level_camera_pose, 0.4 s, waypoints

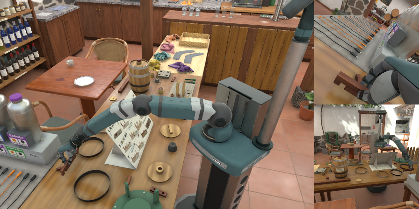R -486 978 847, -4 99 -15, -96 0 27, 7, tips 15 34 124, 22 55 126, 4 57 125. Base. Camera 1049, 0 57 82, 100 0 0
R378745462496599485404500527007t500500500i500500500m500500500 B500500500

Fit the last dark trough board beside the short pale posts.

R385733497493599486411500545000t503520493i498486494m500494497
